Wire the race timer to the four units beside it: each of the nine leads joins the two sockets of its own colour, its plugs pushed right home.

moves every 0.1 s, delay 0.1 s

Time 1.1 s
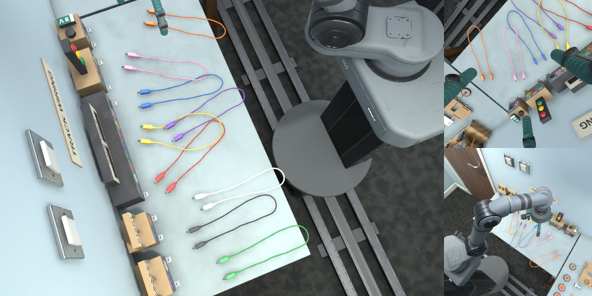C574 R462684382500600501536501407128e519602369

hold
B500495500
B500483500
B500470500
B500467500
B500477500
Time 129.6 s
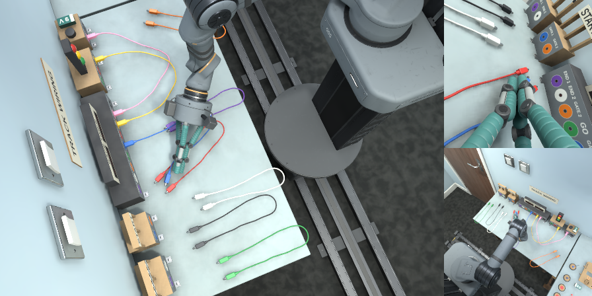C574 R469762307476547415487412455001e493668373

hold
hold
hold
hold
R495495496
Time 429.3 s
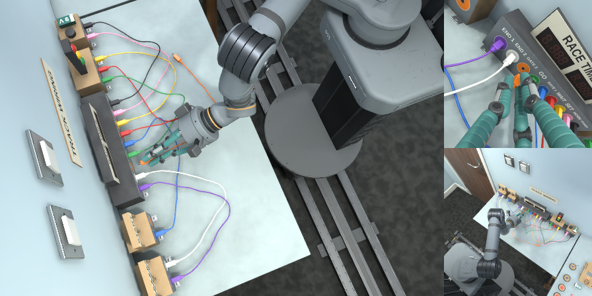C574 R449756312419547464457412481014e510662340

R491500495
R493499497
R494499498
hold
hold
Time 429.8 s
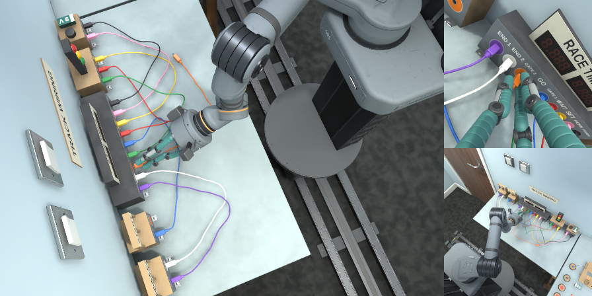C574 R446756311420548464457412480014e508662341

hold
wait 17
R490498496
R484497494
R483496494
R485496494
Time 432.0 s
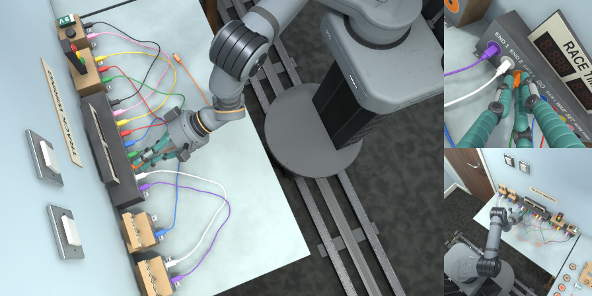C574 R444756310421549464455413479014e506661341

R485497494
R486497494
R491498496
R497500498
R498500499
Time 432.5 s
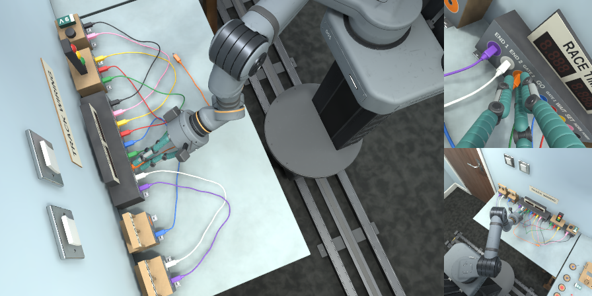C574 R444756310420548464456413480014e507661341

hold
hold
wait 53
R500500500500500500500
hold
hold
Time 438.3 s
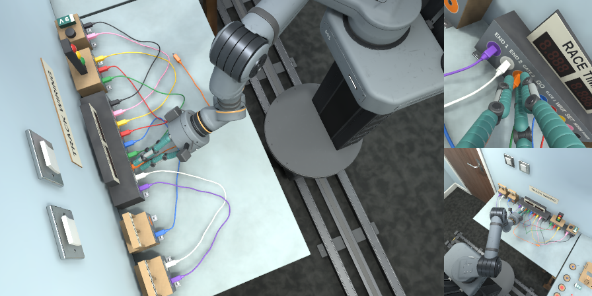C574 R444756310420548464457412480014e507662341

hold
hold
R500500500500500500510
R500500500500500500507
hold
hold
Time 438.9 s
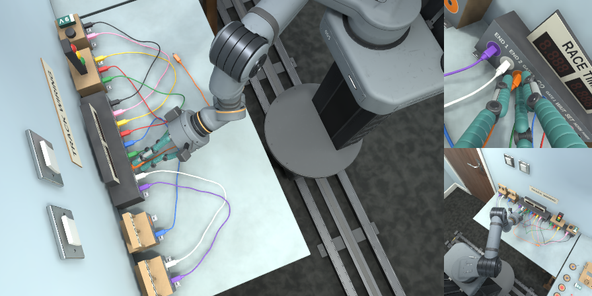C574 R444756310420548464457412480021e507662341

R504496502
R514487506
R521476511499503501500
R522465516499511501500
R520465522500516500500
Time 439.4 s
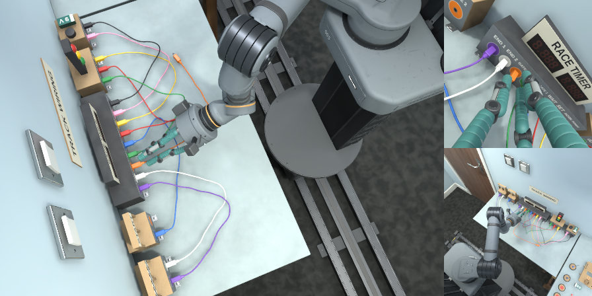C574 R452747315417547469456412484021e514653340

R517476529501519500500
R515488535501520500500
R514495536500520501500
R514499535500520501500
R513500533500520500500
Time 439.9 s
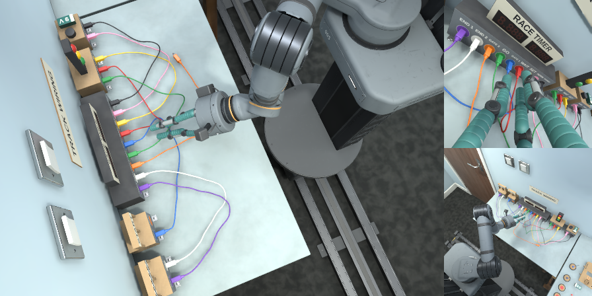C574 R460740332412547498453412499021e526646334

R513501532500520500500
R513501532501520500500
R513501532501520500500
R513501532500520500500
R513501532500520500500
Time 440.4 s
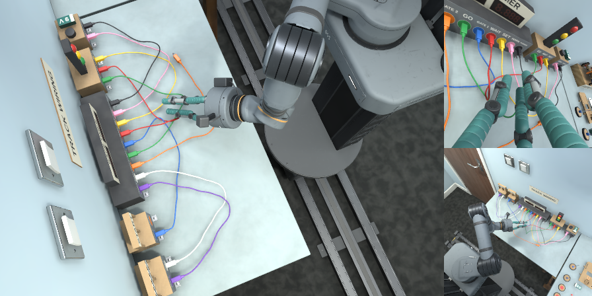C574 R467740349417547529456412516021e529646329

R513500532500520500500
R513501533500520500500
R514503533501519500500
R514509534501519500500
R513518533500519500500
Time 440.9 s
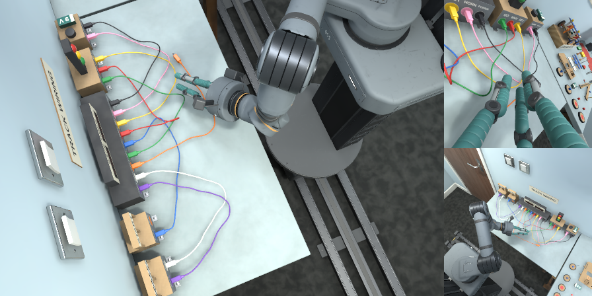C574 R474741367432547556464412530021e525648327

R511527529500518500500
R509533523500515500500
R506529515500510500500
R503515507500505499500
hold
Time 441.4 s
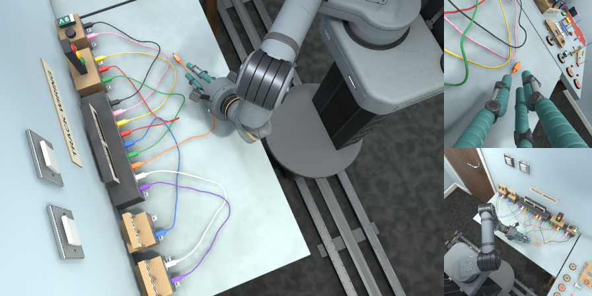C574 R478755378447546571472411537021e518661325

hold
hold
R494502506
R489504513
R485505520
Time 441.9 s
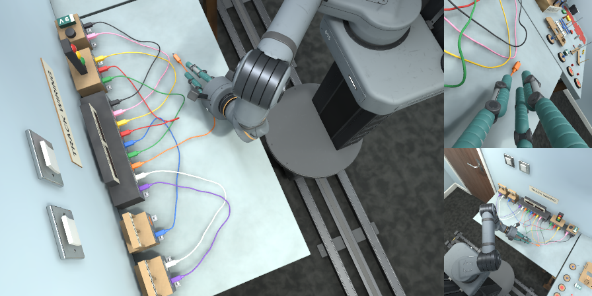C574 R476755380447547571472412537021e515661328

R482506522
R483507521
R485509518
R489511512
R493512508
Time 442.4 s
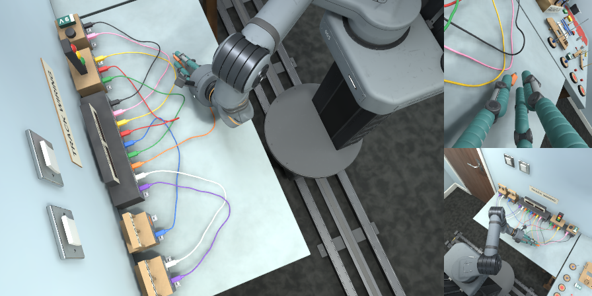C574 R468760390448547571471412537021e507666338

R496510503
R499507502499499501479
R500504500
R501503500500500500500
R500502500
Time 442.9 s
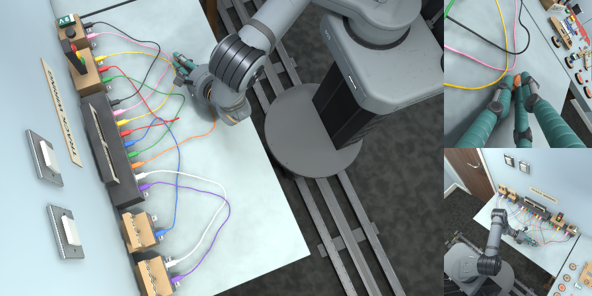C574 R467763391446547570472411537015e506669339

hold
hold
hold
hold
hold
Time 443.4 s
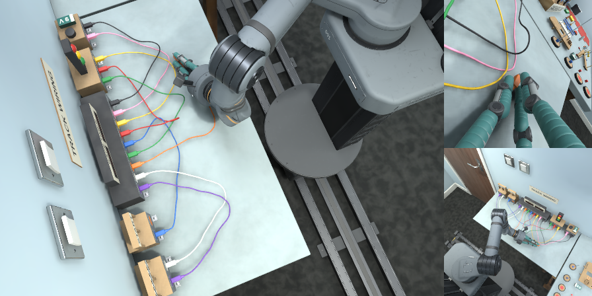C574 R467763391446546571472411537014e506670338

hold
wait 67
R502487500
R504473498
R508463488500498500500
R511461476501495500500
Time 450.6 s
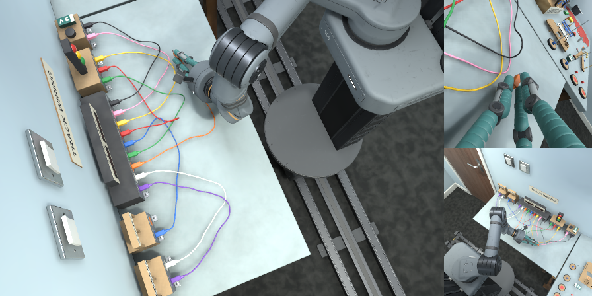C574 R469754389446548569471412538014e509659338

R512464464501491500500
R513469458501488500500
R513474455501486501500
R513477453501484501500e538481483
R511482451501483500500
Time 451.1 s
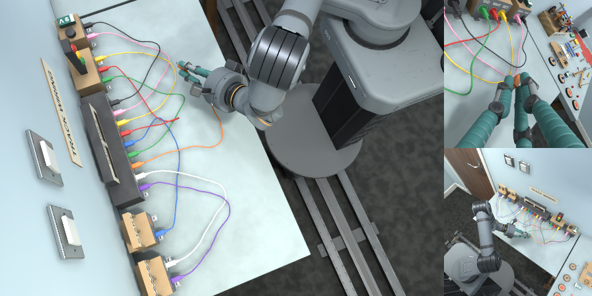C574 R475738367431547555463412530014e527643327

R510486450501483500500
R509491449500482500500
R509495450500481500500
R509497452500481500500
R508497452500482500500
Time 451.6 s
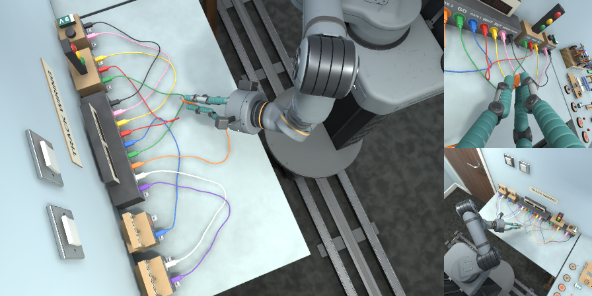C574 R480733340417547529456412515014e543639321

R508497451500482500500
R508497451500481500500
R507497451499481500500
R506499450499482500500
R502502449500482500500
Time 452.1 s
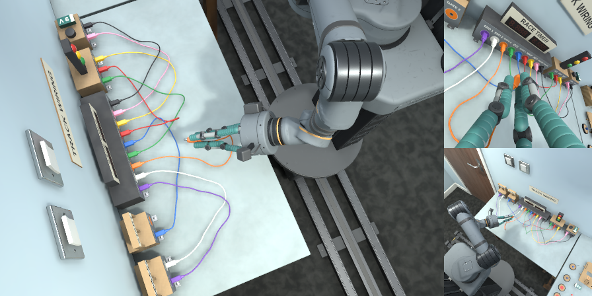C574 R485731314412547500453412500014e550638318

R497505448500482500500
R489509449500482500500
R481514452499483500500
R474519458499484499500
R469523463500486499500
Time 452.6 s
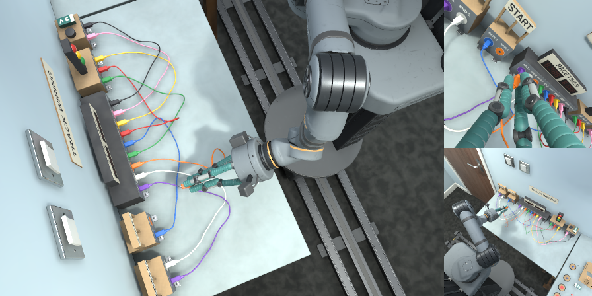C574 R478738287416547474456411486014e541644316

R470531470500490499500
R474537477499494499500
R481536486
R487530494
R493518500500500500500
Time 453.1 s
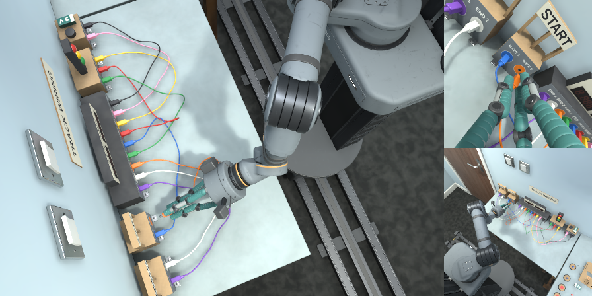C574 R466755276419547465457412482014e529662313

hold
hold
R500500501
hold
hold
hold
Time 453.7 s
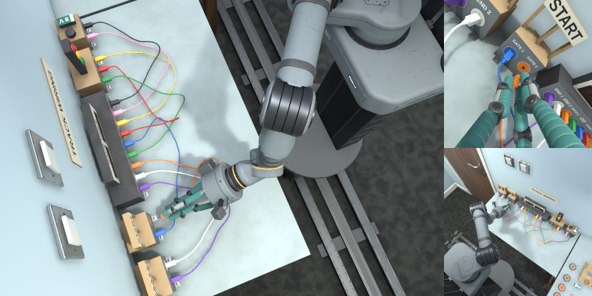C574 R465756277419547465457412482014e529663313

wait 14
R494500497
R488501495
R487501495
R490500496
R493500497
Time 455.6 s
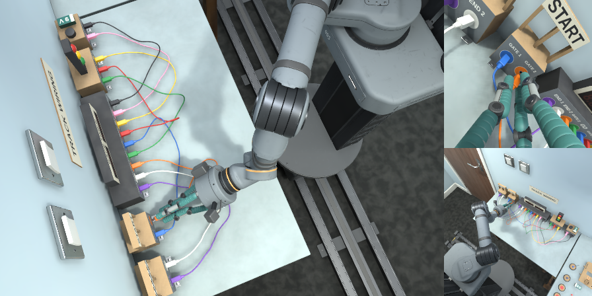C574 R460756275419547466457412481014e525664314

R492499497
R488498496
R484497495
R483497495
R483496496
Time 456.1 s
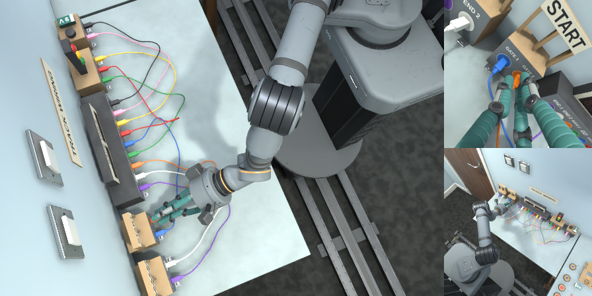C574 R458756274420549466455413480014e523663314

hold
R485497496
R491499497
R496500499
R498500499
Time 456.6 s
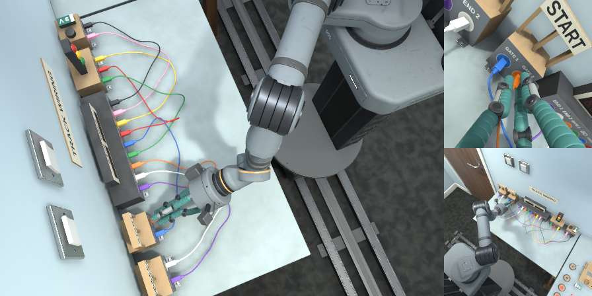C574 R458756274419548466456412481014e523663314

hold
hold
hold
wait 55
R500500500500500500500
hold
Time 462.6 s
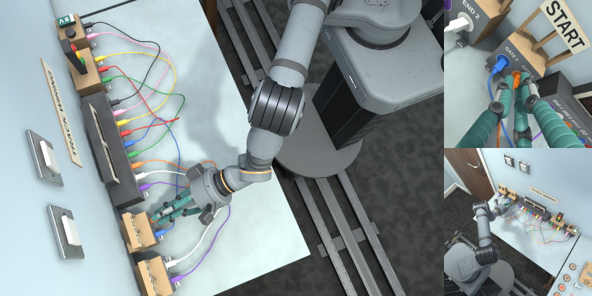C574 R458756274419547466456412481014e524664314

hold
hold
R500500500500500500510
R500500500500500500507
R500501500
hold
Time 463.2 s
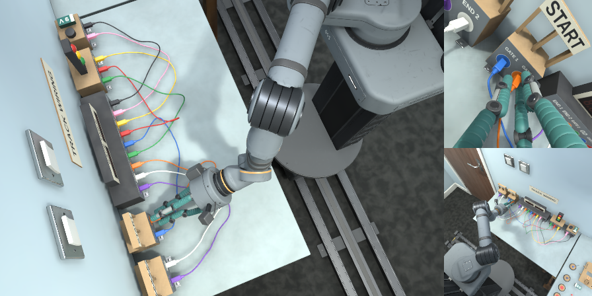C574 R458756274419547466456412481021e524664314

R501499500
R509492503
R518483508
R526474511
R530468513500500501540
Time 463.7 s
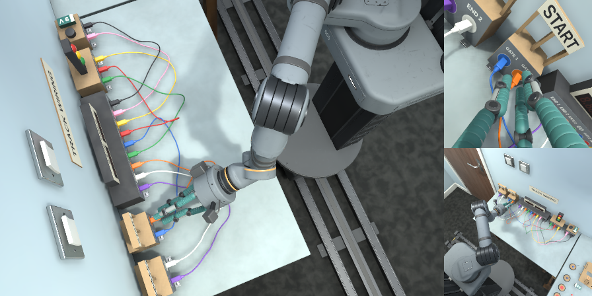C574 R463751276419547465456412481021e529657315

R532464513500500501540
R531463513500501500540
R530462513500501500540
R529463512500501500540
R526467511500501501540
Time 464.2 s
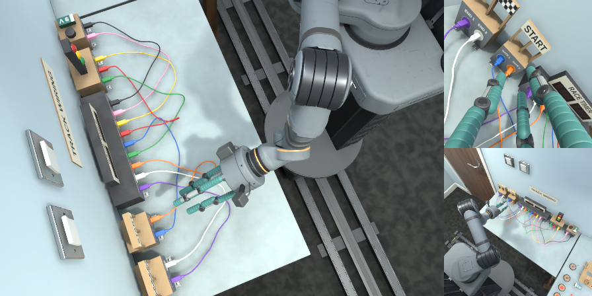C574 R480732283419547465456412481049e543637320

R521474509500501501540
R511485505500501500540
R503495501501501500540
R500499499501500501540
R500500499500500501538
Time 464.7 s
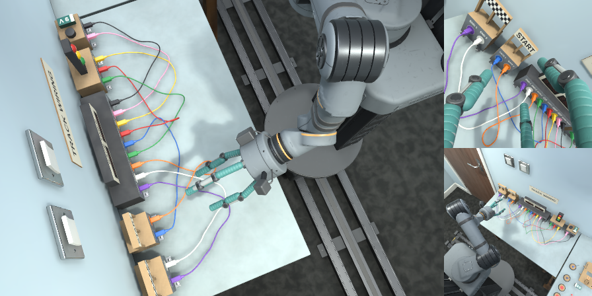C574 R487723286419547466457412481094e548630323

hold
hold
hold
hold
hold
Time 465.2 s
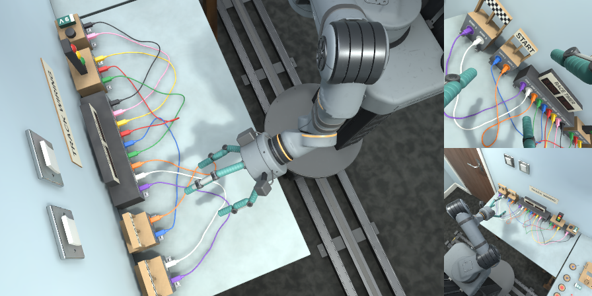C574 R487723285419547466457412482128e548630323

hold
hold
hold
hold
hold
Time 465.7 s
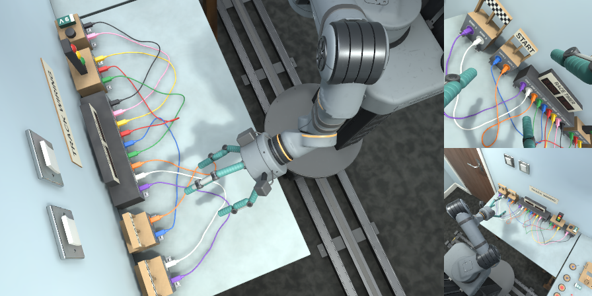C574 R487723285419547466457412482128e548630323

hold
hold
hold
hold
hold
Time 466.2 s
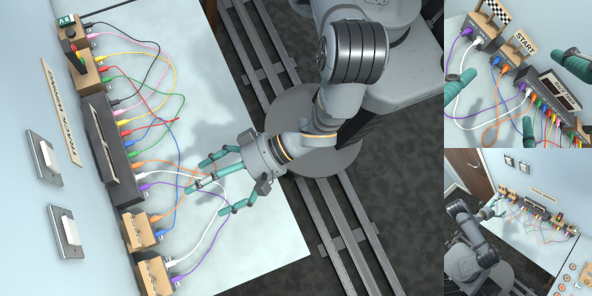C574 R487723285419547466457412482128e548630323

done
